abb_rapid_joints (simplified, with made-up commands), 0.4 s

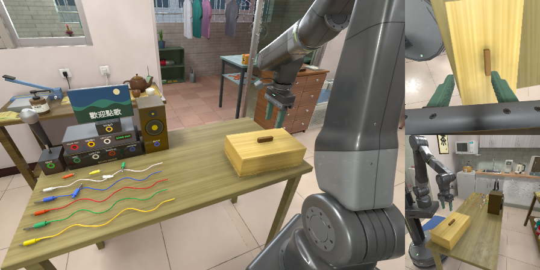R joints 32 26 91 0 62 82, 403 -291 222, 0 0 -100, 91 -41 0, 60. Torso joints 449. Base. Camera 71 342 574, 65 -54 -54, -63 -77 1
MoveAbsJ [32.0,26.5,91.1,0.1,62.3,82.4], v10, fine, tool0;
g_MoveTo 59.7;
Set_torso [449.4];
Set_base [0.0,0.0,0.0];

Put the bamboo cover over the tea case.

Stop;
